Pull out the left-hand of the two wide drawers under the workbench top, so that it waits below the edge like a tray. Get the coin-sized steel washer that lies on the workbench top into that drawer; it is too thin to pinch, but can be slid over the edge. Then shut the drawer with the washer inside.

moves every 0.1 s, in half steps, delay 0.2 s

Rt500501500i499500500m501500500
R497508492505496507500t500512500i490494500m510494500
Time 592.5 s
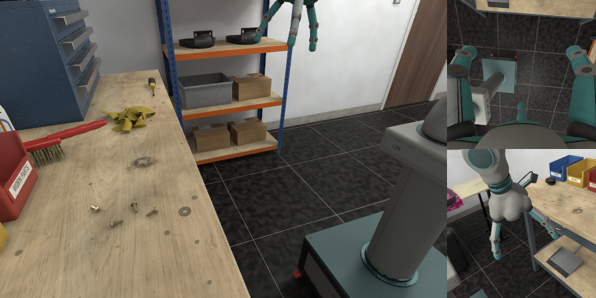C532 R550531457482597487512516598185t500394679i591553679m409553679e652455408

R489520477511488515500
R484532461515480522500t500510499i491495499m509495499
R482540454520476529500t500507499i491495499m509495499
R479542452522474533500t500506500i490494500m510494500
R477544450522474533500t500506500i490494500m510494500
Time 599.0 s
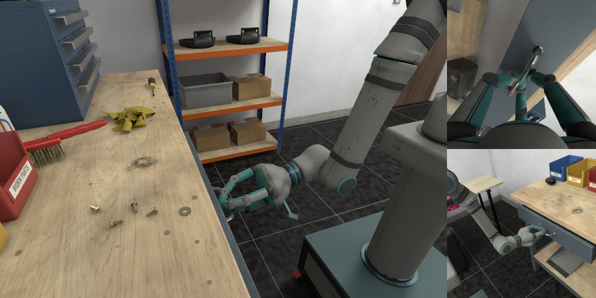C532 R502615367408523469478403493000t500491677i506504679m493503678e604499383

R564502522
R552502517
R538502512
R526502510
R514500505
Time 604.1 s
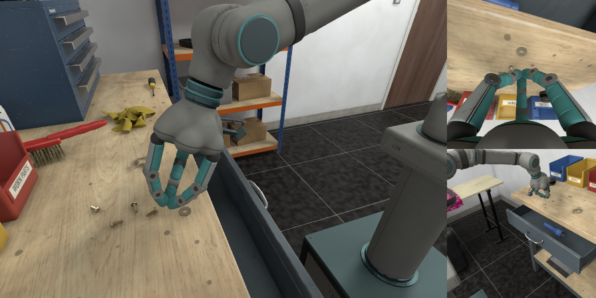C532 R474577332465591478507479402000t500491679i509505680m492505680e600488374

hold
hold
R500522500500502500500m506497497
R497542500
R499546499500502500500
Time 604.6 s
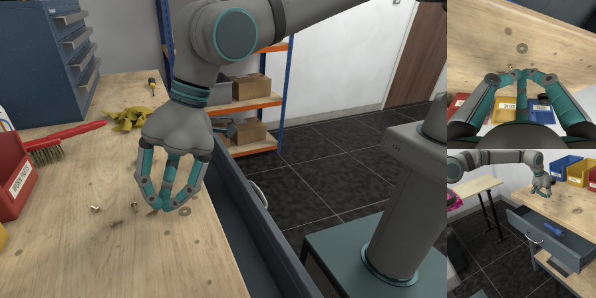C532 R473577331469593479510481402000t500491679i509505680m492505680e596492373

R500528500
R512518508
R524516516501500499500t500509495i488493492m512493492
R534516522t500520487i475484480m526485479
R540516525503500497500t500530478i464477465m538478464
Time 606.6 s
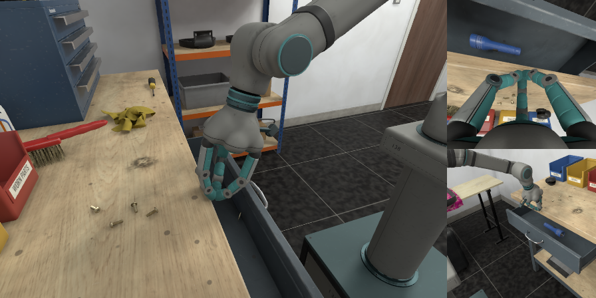C532 R496586347471594482508483402000t500495678i506505679m493506680e611476381

Rt500522484i471482475m531481473
Rt500516489i478487483m524485481
Rt500510493i485491489m517489488
Rt500504497i493496495m508494494
R504506501t500501499i497499498m504496497
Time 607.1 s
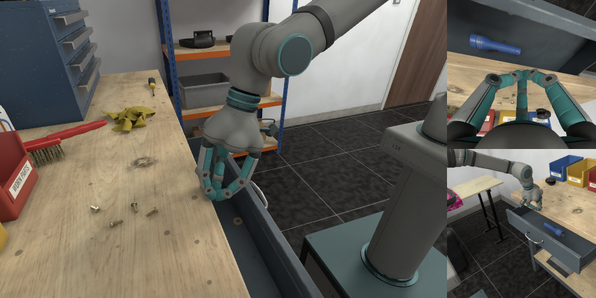C532 R496586347472594482508483402000t500494678i507505679m493506680e611476381

R515504508499496507500t500501498i497500498m504496497
R529502518498492517500m504496497
R541496526499490526500
R548492530499488531500
R553494531499486534500
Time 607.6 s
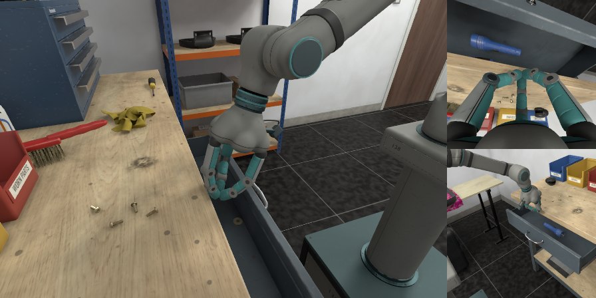C532 R499586349467592480512483402000t500491678i508506679m492505680e616473383

R553496531501486535500
R553498534503488535500
R554500535503488535500
R556504536505486534500t500503499
R559508542508486534500
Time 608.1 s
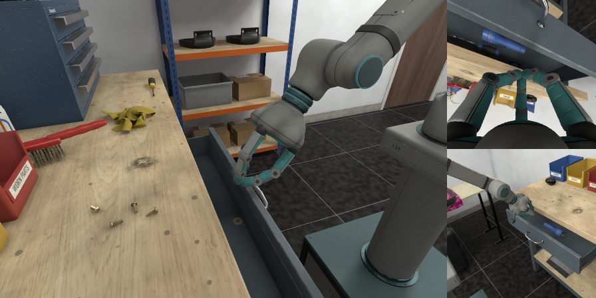C532 R512584357442577475529491405000t500491678i508506679m492505680e636464392

R562514547510488533500i496499498
R564524551515488532500
R561542552520486529500
R557562550524486524500
R539582543527486518500
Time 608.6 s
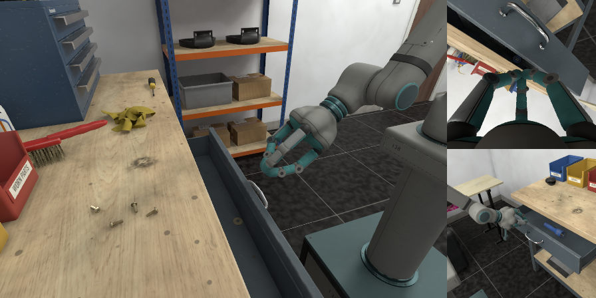C532 R528587369424558471542510410000t500491678i508506679m492505680e649463397

R517596532528484514500
R491582513525486511500
R472560499519490512500
R464532492510494509500i495499498
R467514489
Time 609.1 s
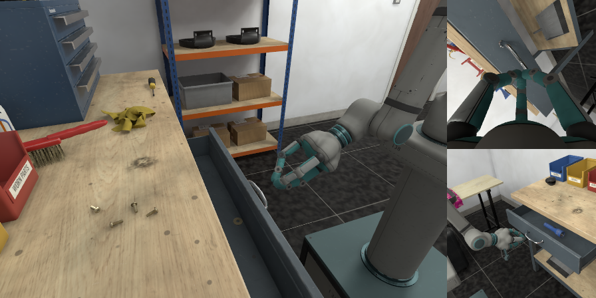C532 R535608378419552473550538422000t500491678i508506679m492505680e634472393

R464504487
R461502487499500504500
R444502482498500509500t500512494i485492490m515491490
R431502479496502510500t500523485i471484477m529483476
R425504476495502512500t500531478i462479465m538478464
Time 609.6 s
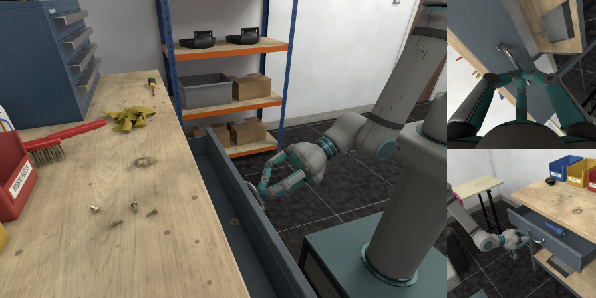C532 R526612375417548472550544426000t500491678i508506679m492505679e624479390

R425506476495500512500i463478465m538477464
R425506476496500510500
R425506476498502511500
R425504476497502513500t500530479
R426504477496500510500
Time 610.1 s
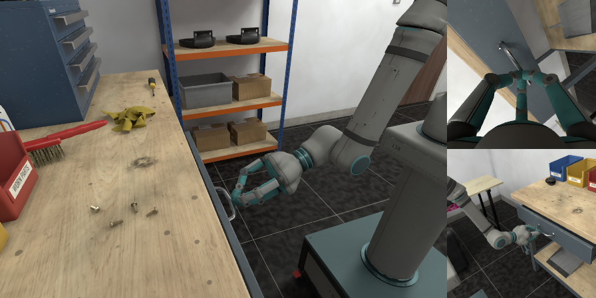C532 R506612369412538471546546424000t500494677i506505678m493505678e613488386

R437502481498500506500
R451502483t500529480i464478467m537477466
R472500489m537477466
Rt500530479i463477465m539476464
Rt500530478
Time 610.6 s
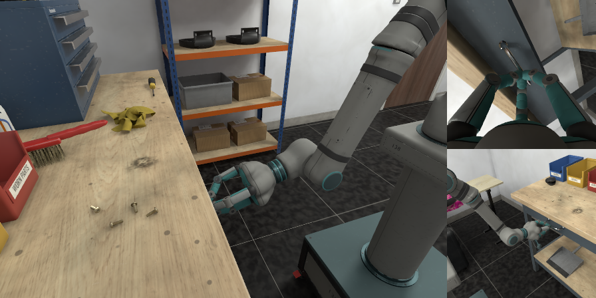C532 R488613363410531470542547422000t500494678i507506678m493505679e604498383

hold
hold
R527494508m538477463
R562490520t500523483i469481472m531481471
R582486528t500502494i491493489m509493488
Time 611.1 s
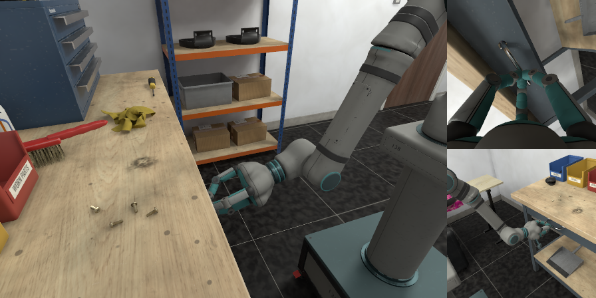C532 R488613363410531470542547422000t500494678i507505679m494505679e604498383

R582478528t500482500i513506499m487506498
R582476528i519510501m481511501
R579476525t500481503
R562482520m490506502
R541488515
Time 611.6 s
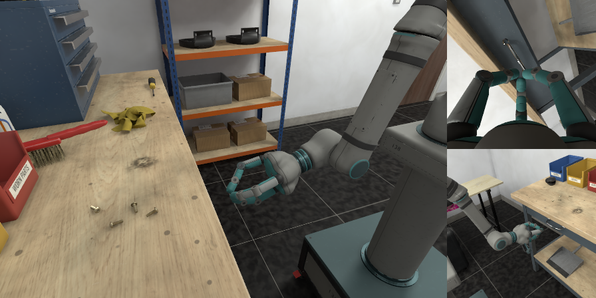C532 R508608370410531470542547422017t500480677i516509677m484509677e614488387

R520494507
R507498501
hold
hold
hold
